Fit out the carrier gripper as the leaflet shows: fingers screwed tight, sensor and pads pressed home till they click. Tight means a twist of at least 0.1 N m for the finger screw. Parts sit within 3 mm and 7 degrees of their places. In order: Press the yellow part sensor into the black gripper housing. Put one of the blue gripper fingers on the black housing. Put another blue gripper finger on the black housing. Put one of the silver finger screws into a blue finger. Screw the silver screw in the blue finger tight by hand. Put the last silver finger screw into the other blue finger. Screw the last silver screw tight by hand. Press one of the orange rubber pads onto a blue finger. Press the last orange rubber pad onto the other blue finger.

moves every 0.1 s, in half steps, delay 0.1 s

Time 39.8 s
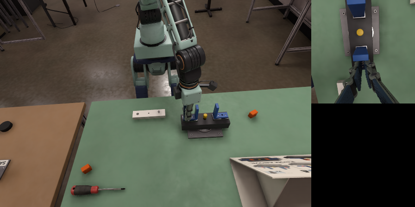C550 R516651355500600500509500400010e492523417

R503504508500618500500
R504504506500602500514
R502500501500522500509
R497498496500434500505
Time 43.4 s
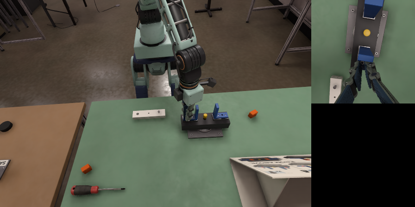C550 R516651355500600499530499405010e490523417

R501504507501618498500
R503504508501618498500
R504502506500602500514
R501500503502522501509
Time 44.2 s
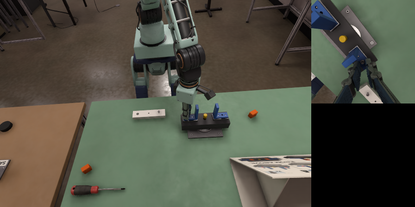C550 R516650356500600500471500404015e495522419

R501502494500386500500
R502504492500386500500e473510486
R504504493500402500485e480508490
R503504499500482500500
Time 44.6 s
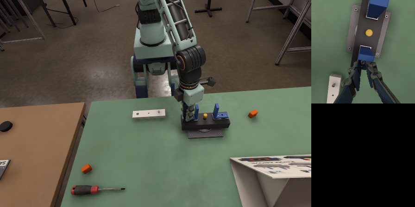C550 R516650354500600500562500421015e487524415

R498504504500568500500
R496504507500608500500
R498504508500618500500
R500504509500618500500
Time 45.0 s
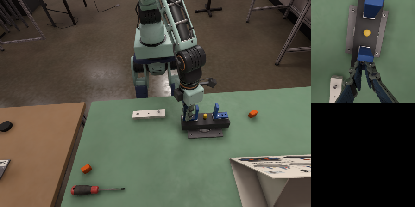C550 R516651355500600500530500405010e491523417

R501504507500618500500
R503504508500616500500
R504502506500602500514
R501500503500522500509
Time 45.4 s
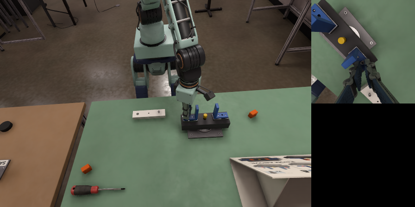C550 R516651356500600500439500421010e499522420

R496498498500434500505
R496498494500392500500
R497498492500384500500
R499500493500386500500
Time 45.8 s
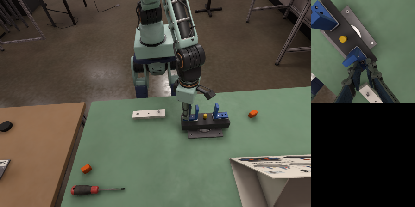C550 R516650356500600500471500404015e495522419

R502502492500386500500
R504504493498386499500e475508487
R503504495498400499485
R500504500500482500500
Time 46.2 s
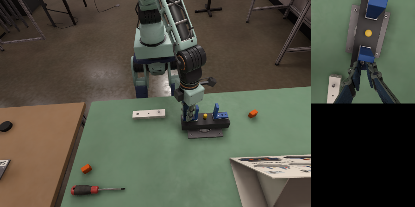C550 R516650354500600500554500416015e488524416

R496504503500568500500
R496504507500608500500
R496504507500616500500
R498504508500616500500
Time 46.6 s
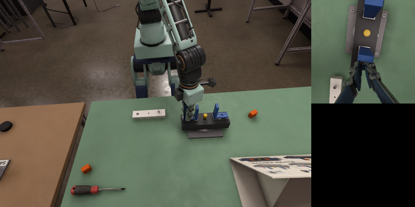C550 R516651355500600499520499402010e492523418

R501504507501620498500
R501504507501618498500
R504504506502608501500
R503504504502570501500
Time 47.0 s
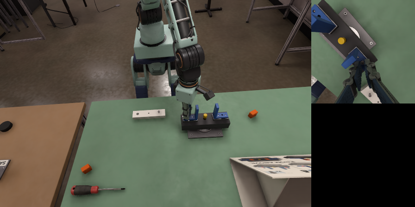C550 R516651356500600499446499416010e498522420

hold
R499504502
hold
R499504502500494500514
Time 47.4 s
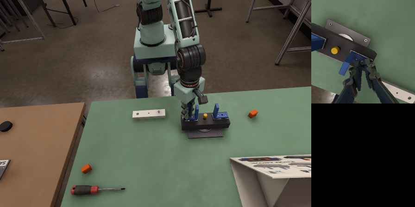C550 R516651357500600500424500435010e500522421

R498500499500454500509
R495498497502408501505
R494498495500388500500
R497498492500384500500
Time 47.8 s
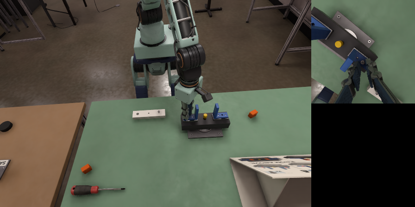C550 R516650356500600500451500413015e497522420

R501498494500384500500
R502502492500388500500e477506488
R502504492498386499500
R505506496498402499485
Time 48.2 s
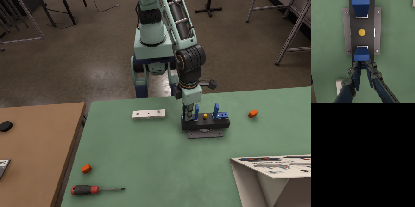C550 R516650355500600500535500406015e490523417

R500504500500484500500
R498504504500568500500
R496504507500608500500
R498504508500618500500
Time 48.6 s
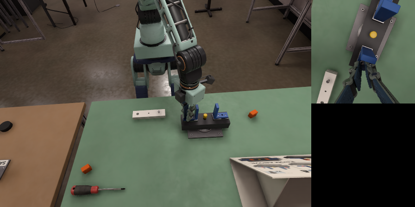C550 R516651355500600500541500409010e491523417

R498504508502618501500
R501504507501616498500
R503504508500616500500
R504502506502602501514
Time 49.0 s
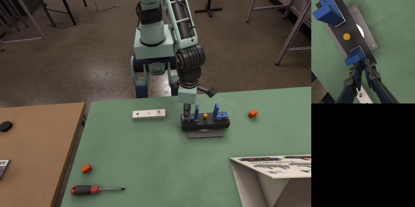C550 R516651356500600499466500406010e496522419

R501500503502522501509
R497498496500434500504
R494498495500394500500
R496498494500386500500
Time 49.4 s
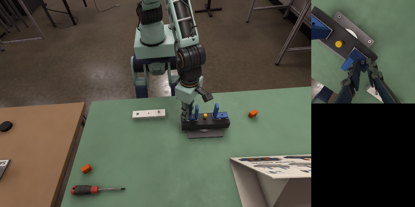C550 R516650356500600500451500413015e497522420

R501500494500384500500
R502502492500386500500
R502504492500384500500e473508486
R503504495500402500485
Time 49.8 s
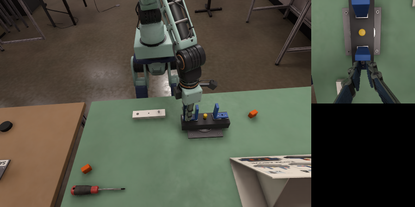C550 R516650355500600500535500406016e490523417

R501504498500482500500
R496504503500568500500
R496504507498608499500
R496504507500618500500
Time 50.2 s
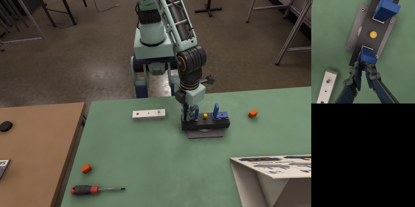C550 R516651355500600500541500409010e491523417

R498504508500618500500
R501504507500616500500
R501504507502618501500
R502502505502602501514
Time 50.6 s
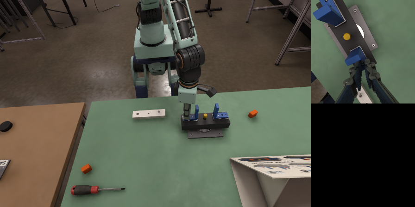C550 R516651356500600499457499410009e498522420

R499500502500522500510
R496498498500436500505
R497498496502394501500
R499498493500386500500
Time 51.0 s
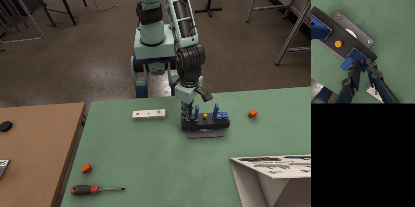C550 R516650356500600499451499413015e497522420

R499500493500386500500e472504488
R499502493500384500500
R504504493500384500500
R503504495500402500485
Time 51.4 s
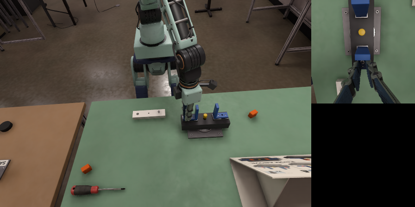C550 R516650355500600500545500411015e489524416

R500504500500482500500
R498504504500568500500
R496504507500608500500
R498504508500616500500
